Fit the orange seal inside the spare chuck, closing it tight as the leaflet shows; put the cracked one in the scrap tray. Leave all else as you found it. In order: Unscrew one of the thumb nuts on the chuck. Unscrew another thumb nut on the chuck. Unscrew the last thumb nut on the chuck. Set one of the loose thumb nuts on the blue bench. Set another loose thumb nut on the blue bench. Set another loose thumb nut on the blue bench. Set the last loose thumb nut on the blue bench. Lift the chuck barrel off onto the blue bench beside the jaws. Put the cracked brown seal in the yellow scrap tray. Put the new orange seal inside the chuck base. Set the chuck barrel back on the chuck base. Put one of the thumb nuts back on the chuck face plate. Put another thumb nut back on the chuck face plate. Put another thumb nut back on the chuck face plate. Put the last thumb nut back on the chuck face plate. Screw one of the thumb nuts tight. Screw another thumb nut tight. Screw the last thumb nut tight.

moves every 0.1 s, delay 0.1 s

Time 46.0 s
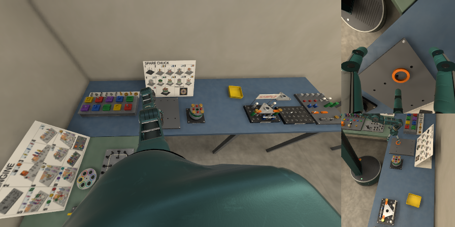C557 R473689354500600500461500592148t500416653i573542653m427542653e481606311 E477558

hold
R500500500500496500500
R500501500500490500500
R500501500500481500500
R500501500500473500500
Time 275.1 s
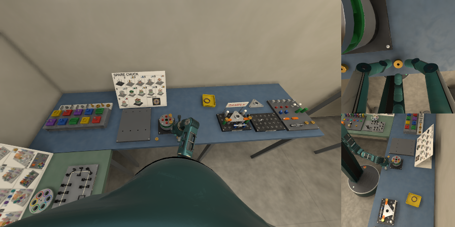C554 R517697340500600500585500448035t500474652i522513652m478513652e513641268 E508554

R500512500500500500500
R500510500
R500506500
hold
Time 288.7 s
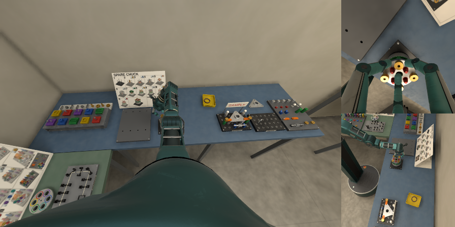C554 R486672373500600500597500525036t500474652i523513653m477513652e504611311 E508554

R495495495500533500500
R495495496500533500500
R495495496500534500500
R495495496500532500500
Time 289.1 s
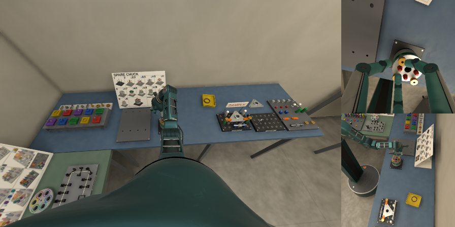C554 R484670371500600500598500478036t500474652i522513653m477513652e503621302 E508554

R495495496500529500500
R496497497500523500500
R498498498500515500500
R499499499500507500500
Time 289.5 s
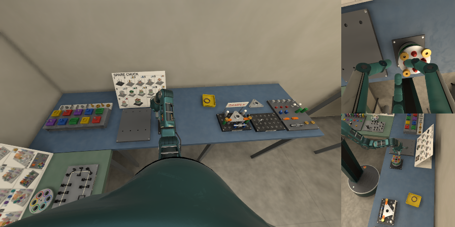C554 R482668369500600500580500440036t500474652i522513653m477513652e501627295 E508554

hold
hold
hold
Rt500503501i500500501m500500501
Rt500516501i499500504m500500504
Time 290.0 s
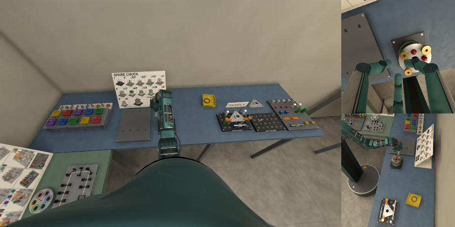C554 R482668369500600500576500435036t500474652i522513653m477513652e501627294 E508554

Rt500537497i501500508m505497507
Rt500552485i493496507m505497508
Rt500541484m507496504
hold
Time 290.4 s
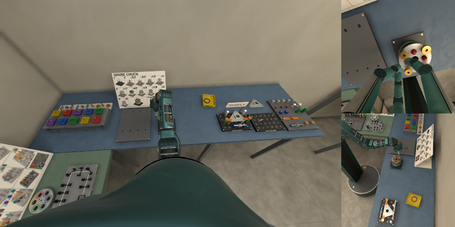C554 R482668369500600500576500435024t500509650i523514661m479512660e501627294 E508554

Ri497498500m505497500
Rt500501499i498499500m503498499
Rt500492505i490494491m510494490
Rt500484510i495497475m504498475
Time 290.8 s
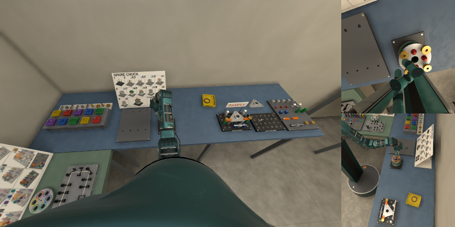C554 R482668369500600500576500435029t500532638i517510662m484509662e501627294 E508554

Rt500473514i502501458m496502459
Rt500480509i509505464m491505465
Rt500481509
Rt500487506i502501486m498501486
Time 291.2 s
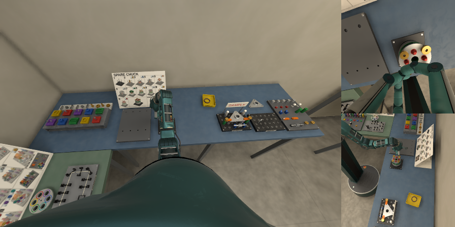C554 R482668369500600500576500435019t500518644i515509627m485509627e501627294 E508554

Rt500493502
hold
R500503500
R500508500
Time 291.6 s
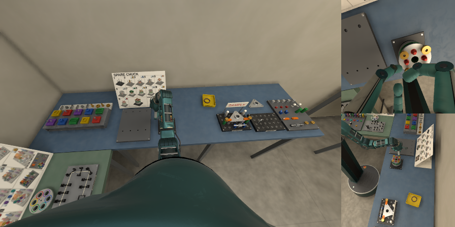C554 R482668369500600500576500435010t500502652i517510613m483510613e501627294 E508554

R500513499
R500517499
R500517500
R500514500
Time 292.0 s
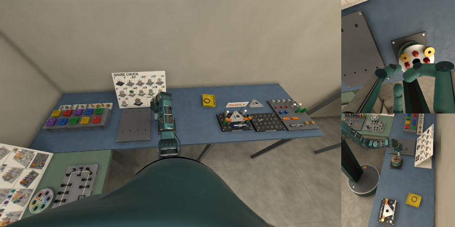C554 R482673369500600500576500435010t500501652i517510613m483510613e501628293 E508554

R500509500
hold
hold
hold
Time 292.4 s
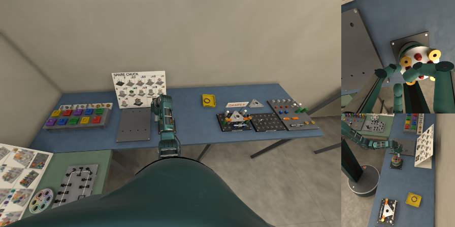C554 R482677369500600500576500435010t500500652i517510613m483510613e501629292 E508554

R506501505
R511501510500501500500
R509501513
R509500515
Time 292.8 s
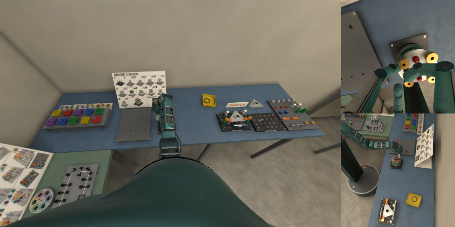C554 R483677371499600499575500434010t500500653i517510613m483510613e502628294 E508554

R513500515
R516501513
R513500516
R503499517t500507497
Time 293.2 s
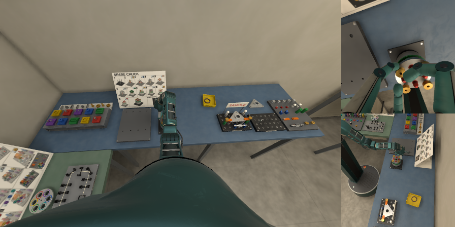C554 R487678376500600500575500434013t500496654i517510613m483510613e503624298 E508554

R482497503
R467497484t500501500
R480499472t500499500
R503501471
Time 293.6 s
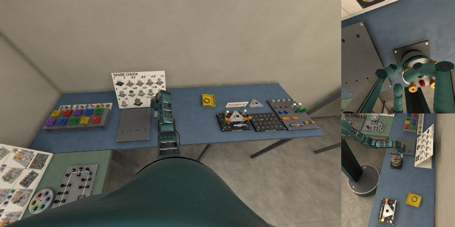C554 R479677375500600500575500434010t500501652i517510613m483510613e500623300 E508554

R516502486
R517502504
R510502513
R508501515
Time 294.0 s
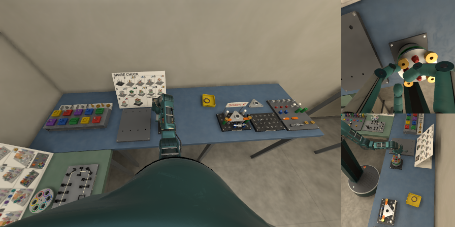C554 R483677371499600499575500434010t500499652i517510613m483510613e501628295 E508554

R512500516
R516501514
R514500517
R504499518t500506498
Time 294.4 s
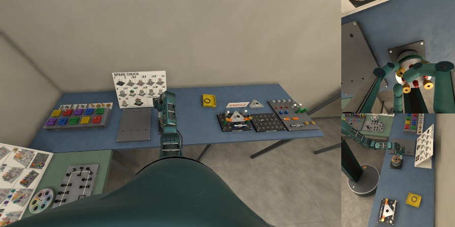C554 R487678376500600500575500434013t500495654i517510613m483510613e503624298 E508554

R482497503t500504499
R467498484t500501500
R479500472
R502500472t500499500
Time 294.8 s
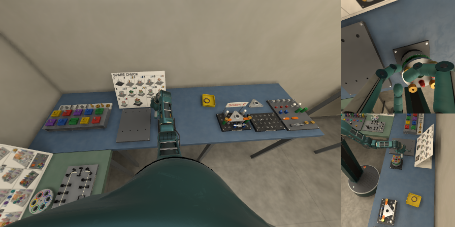C554 R479677375500600500575500434010t500501653i517510613m483510613e500623300 E508554

R516501486
R517502503
R511502512
R508501516
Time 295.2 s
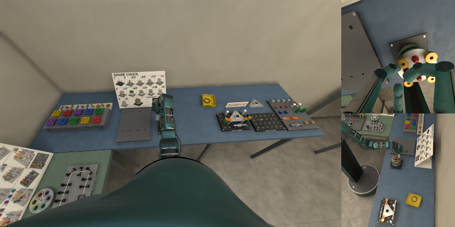C554 R483677371499600499575500434010t500500653i517510613m483510613e501628294 E508554

R511501517
R516501515t500504498
R514500518t500506497
R505499518t500507497
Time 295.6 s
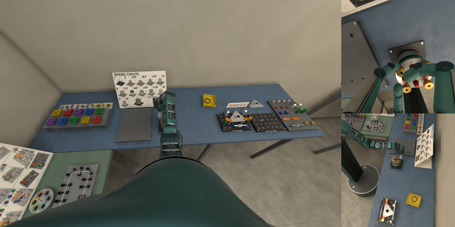C554 R487678376500600500575500434013t500496654i517510613m483510613e504624298 E508554

R483497503
R467498484t500500501
R479500472t500499500
R502501471t500499500
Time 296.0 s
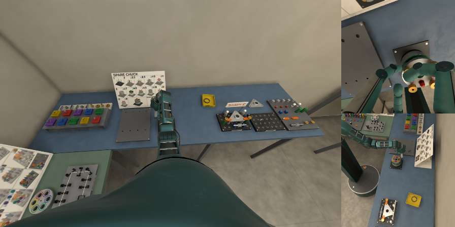C554 R479677376500600500575500434010t500501653i517510613m483510613e500623300 E508554

R516501486
R517501504
R511502513
R508501516
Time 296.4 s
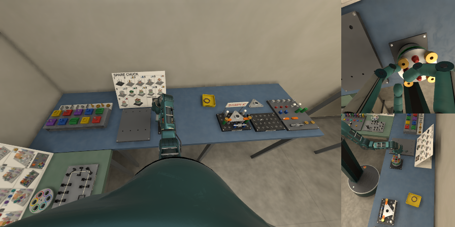C554 R483677371499600499575500434010t500500652i517510613m483510613e501628294 E508554

R512500517
R516501515
R514501517t500506497
R505499517t500507497
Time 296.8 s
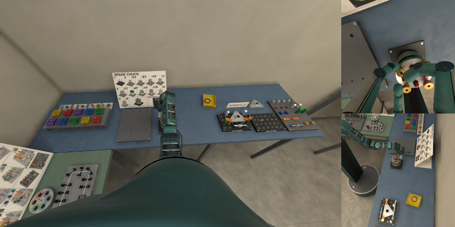C554 R487678376500600500575500434012t500496654i517510613m483510613e504624298 E508554

R482497503
R466497484t500500501
R479499472t500499501
R501501471t500499500
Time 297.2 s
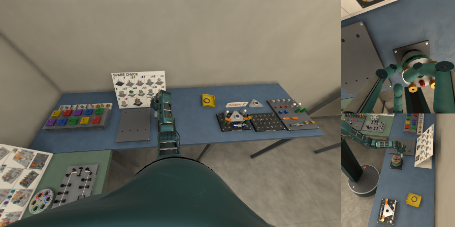C554 R479677375500600500575500434010t500501653i517510613m483510613e500623300 E508554

R510501481
hold
hold
R499501501
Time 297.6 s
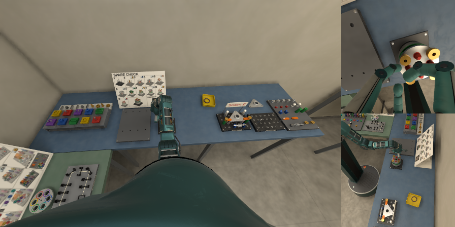C554 R481677369500600500575500434010t500500652i517510613m483510613e500629292 E508554

hold
hold
hold
hold
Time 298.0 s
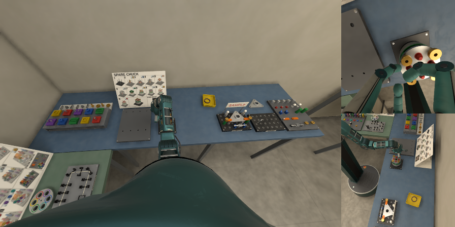C554 R482677369500600500575500434010t500500652i517510613m483510613e501629292 E508554

hold
hold
hold
R505501505
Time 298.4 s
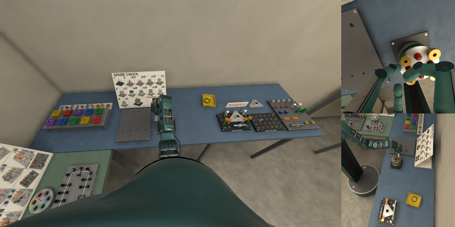C554 R482677369500600500575500434010t500500652i517510613m483510613e501629292 E508554

R511501511
R510501513
R509500513
R512501513501500499500
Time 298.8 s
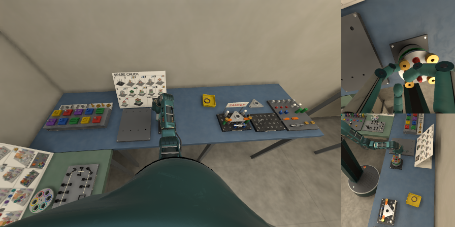C554 R484677373499600500575500434011t500497654i517510613m483510613e502627296 E508554

R515502512
R512501517t500506497
R504499518t500507497
R483497503t500504498
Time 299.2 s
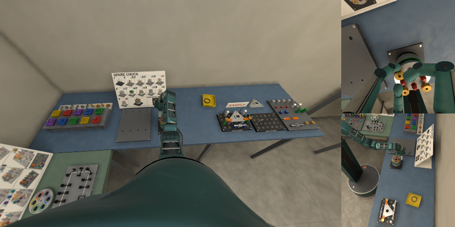C554 R487678379500600500575500434010t500499653i517510613m483510613e503622300 E508554

R468498484t500501500
R480500472t500499500
R503501471
R516502486
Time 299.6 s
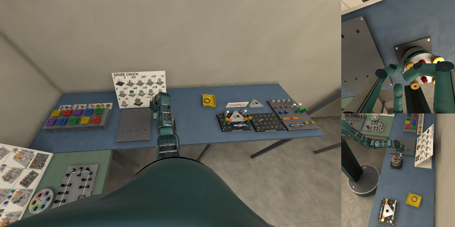C554 R480677372500600500576500434010t500501652i517510613m483510613e500625297 E508554

R517502504
R511501513
R508501515
R511500515t500501500
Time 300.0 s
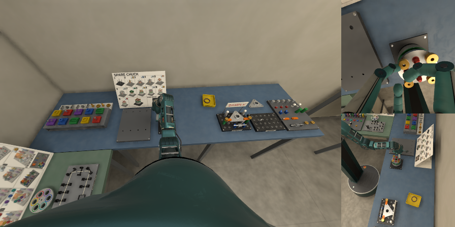C554 R484677373499600500576500435011t500498653i517510613m483510613e502627296 E508554

R515501513
R513500517
R505499518t500507497
R483497504
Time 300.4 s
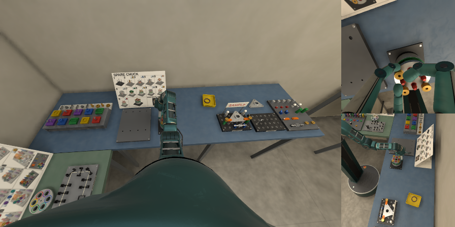C554 R487678378500600500575500434010t500499653i517510613m483510613e502623299 E508554

R467498485t500501500
R479500473t500499500
R502501471
R516501486
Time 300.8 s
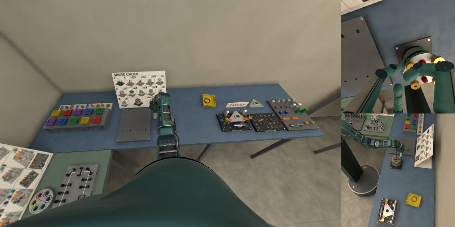C554 R480677372500600500576500434010t500500652i517510613m483510613e501625297 E508554

R518502504
R512502513
R508501515
R511501515t500501500
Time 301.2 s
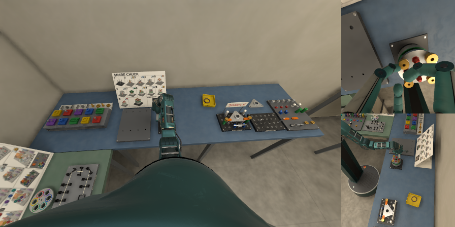C554 R483677373499600500576500435011t500498653i517510613m483510613e502627296 E508554

R515502513
R513500517t500506498
R505499519t500507497
R483497504t500505498
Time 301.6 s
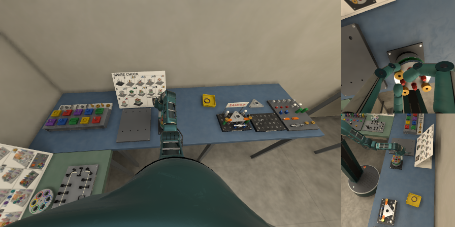C554 R487678378500600500575500434010t500499653i517510613m483510613e502623299 E508554

R467498484t500500499
R479499472t500499500
R502500472
R516502486
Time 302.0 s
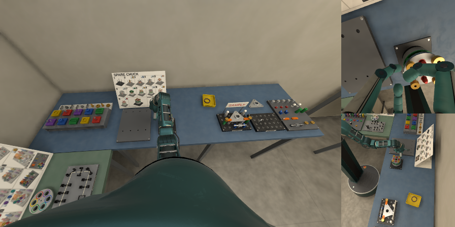C554 R480677372500600500576500434010t500501652i517510613m483510613e501625297 E508554

R518502504
R512502513
R508501515
R511500516
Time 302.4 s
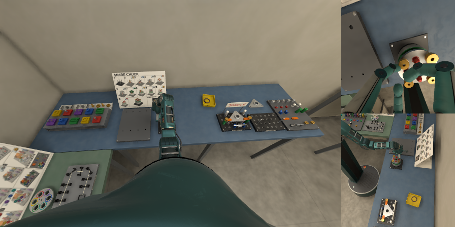C554 R483678373499600499576500435011t500498653i517510613m483510613e502627296 E508554

R515501514
R514500518t500506497
R505499518t500507497
R482497503t500504498
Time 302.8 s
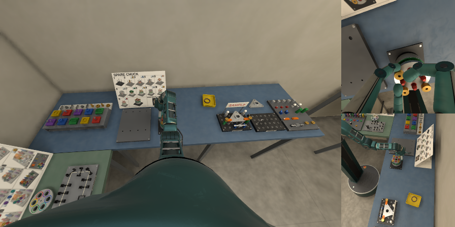C554 R487678379500600500575500434010t500499653i517510613m483510613e502623299 E508554

R467498484t500501500
R479499473t500499501
R501500471
R510501481t500499500
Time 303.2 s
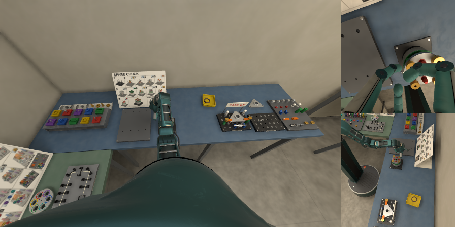C554 R480677372500600500576500434010t500501653i517510613m483510613e501625297 E508554

hold
hold
hold
hold
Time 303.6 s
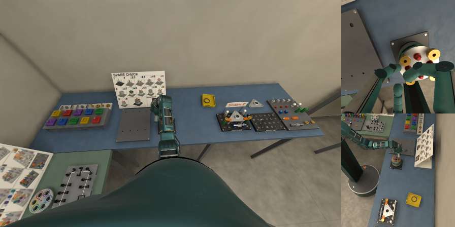C554 R481677369500600500575500434010t500500652i517510613m483510613e500629292 E508554

hold
R507500505
R513501510
R511501512
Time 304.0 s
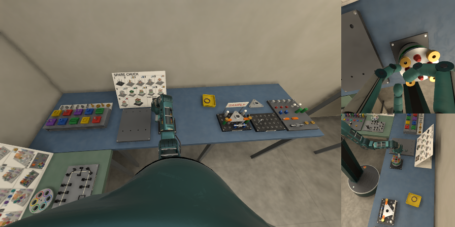C554 R483677371500600500575500434010t500500652i517510613m483510613e501628293 E508554

R508501514
R511501514
R515502512t500504498
R513501516t500506497
